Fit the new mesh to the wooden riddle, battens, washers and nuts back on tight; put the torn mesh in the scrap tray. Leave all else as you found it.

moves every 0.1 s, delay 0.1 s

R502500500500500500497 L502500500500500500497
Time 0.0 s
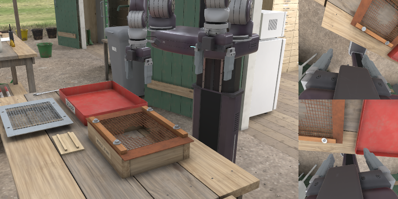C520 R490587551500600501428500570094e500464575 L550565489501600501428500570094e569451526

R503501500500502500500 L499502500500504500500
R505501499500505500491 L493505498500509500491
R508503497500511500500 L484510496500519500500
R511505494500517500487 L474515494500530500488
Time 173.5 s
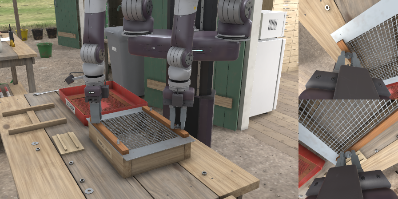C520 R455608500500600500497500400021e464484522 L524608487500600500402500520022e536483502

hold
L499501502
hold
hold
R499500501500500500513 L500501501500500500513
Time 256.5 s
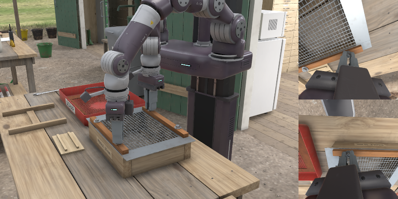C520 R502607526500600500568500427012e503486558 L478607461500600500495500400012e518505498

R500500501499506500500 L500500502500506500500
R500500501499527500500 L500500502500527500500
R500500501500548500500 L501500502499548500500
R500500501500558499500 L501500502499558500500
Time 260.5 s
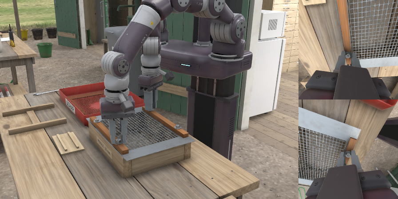C520 R502607526500600500533500594021e504486558 L478608461500600500591500542021e519505498

R500500502500439501500 L500499502501440500500
R500500501500440501500 L501499502501440500500
R500500501500440500500 L501499502500440500500
R500499501500440500500 L500499501500440500500
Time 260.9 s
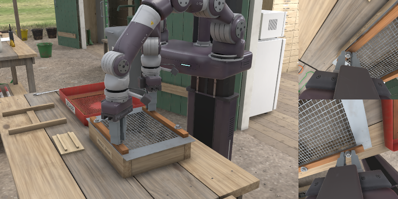C520 R502608526500600500449500586021e504487557 L478607461500600500526500596021e519505498

R500499502500440501500 L500500502501440501500
R500500502500440501500 L500500502501440501500
R500500502500440501500 L501499501500440500500
R500500501500440501500 L500499501500440500500
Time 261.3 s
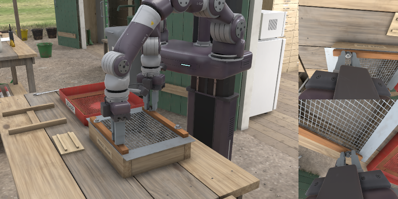C520 R502608526500600500404500527021e504486558 L478608461500600500452500588021e519505498

R500499501500439501500 L500499502500440501500
R500499502500440500500 L500499502501440501500
R500499502500440500500 L501499502501440500500
R500500502500440501500 L501500502501440500500
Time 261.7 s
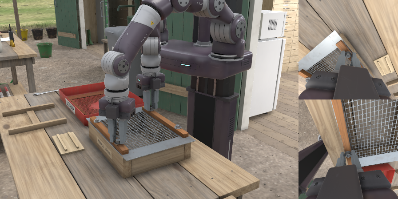C520 R502607526500600500425500434021e503486558 L478607461500600500400500509021e519505498

R500500501500440501500 L500500502500440500500
R500500501500440501500 L500499501500439501500
R500500501500440501500 L500499502500439501500
R500500502500440501500 L501499502500440500500
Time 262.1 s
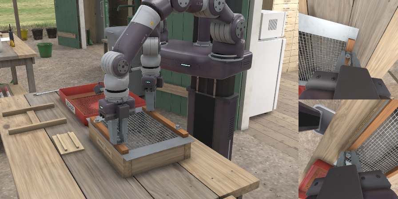C520 R502608526500600500490500400021e504486557 L478607461500600500422500437021e519506498

R500499502500439500500 L501499502500440500500
R500499502500446500479 L500499501500446501479
R500500502499467500500 L500499502500466501500
R500500502499487500500 L500500502
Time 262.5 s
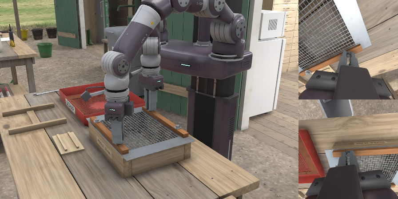C520 R502607526500600500565500424013e503486557 L478607461500600500490500400013e519505498

hold
R500500502500506500500 L500500502500506500500
R500500502500527500500 L500500502500527500500
R500500502500548499500 L500500502499548499500
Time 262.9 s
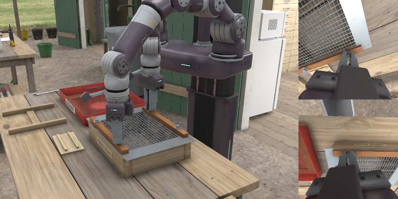C520 R502607526500600500563500422012e503486558 L478607461500600500488500401012e519505498

R500500501500559499500 L500500502499558499500
R500500501500559499500 L500500502500559500500
R500500501500560500500 L500500502500560500500
R500500501500560499500 L500500502499561500500
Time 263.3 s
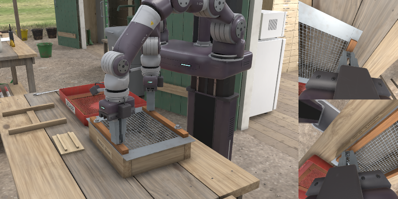C520 R502608526500600500485500401012e503486557 L478607461500600500418500442012e519506498

R500500501499560499500 L501500502499560499500
R500500501499560499500 L501500502499560499500
R500500501500560499500 L501500502500560499500
R500500501500561499500 L501500502500561499500
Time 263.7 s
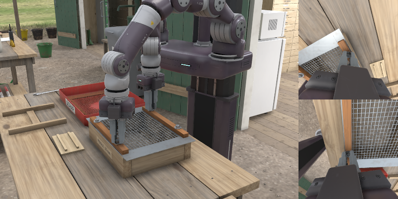C520 R502608526500600500415500447012e504486557 L478607461499600499403500525012e519505498

R500500501500561500500 L501500502499561499500
R500500501500560500500 L501500502499560499500
R500500501499559499500 L501500502499559499500
R500500501499560499500 L501500502499560499500
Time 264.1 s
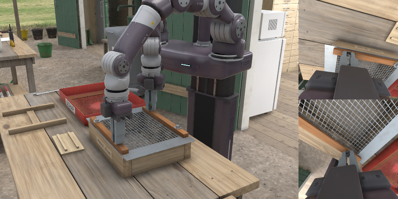C520 R502608526499600500405499532012e504487557 L478608461499600500457500590012e519505498

R500500501499560499500 L501500502499560499500
R500500501500560499500 L501500502499559499500
R500500501500561499500 L501500502499560499500
R499500501500560500500 L501500502499560499500
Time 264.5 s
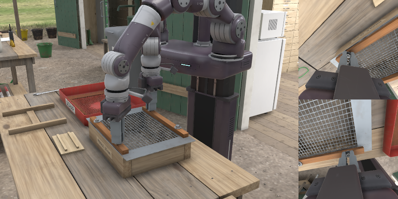C520 R502608526500600500464500593012e504487557 L478608461499600500541500591012e519506498

R499500501499560500500 L501500502499561499500
R499500501499560500500 L501500502499560499500
R500500501499560500500 L501500502499560499500
R500500502500560499500 L501500501499560499500
